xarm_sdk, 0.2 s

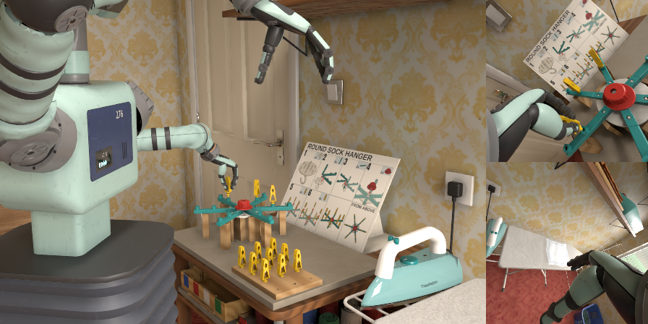R 452 -146 538, 0 0 -100, 100 0 0, 81, tips 13 -10 103, 18 89 104, 3 90 105. L 160 626 163, 1 1 -100, -75 -67 -2, 5, tips 13 -30 104, 18 -48 105, 4 -47 105. Base. Camera 534 -905 567, -20 96 -20, 98 20 -3
right.set_servo_cartesian([452.4, -146.4, 537.9, -180.0, 0.0, 90.1])
right.set_gripper_position(850)
right.move_thumb(12.6, -10.3, 103.3)
right.move_index(17.8, 89.0, 104.3)
right.move_middle(3.4, 89.6, 105.3)
left.set_servo_cartesian([160.0, 626.2, 163.2, -178.9, 0.0, -48.3])
left.set_gripper_position(52)
left.move_thumb(13.3, -30.1, 104.4)
left.move_index(17.8, -47.8, 105.2)
left.move_middle(3.5, -47.4, 105.3)
base.move(0.0, 0.0, 0.0)

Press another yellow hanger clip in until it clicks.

right.set_servo_cartesian([452.4, -146.5, 537.9, -180.0, 0.0, 90.1])
left.set_servo_cartesian([160.3, 626.1, 157.5, -178.3, -0.2, -48.3])
left.set_gripper_position(0)
left.move_thumb(14.1, -42.2, 100.3)
left.move_index(17.0, -40.3, 102.3)
left.move_middle(3.9, -41.7, 102.8)
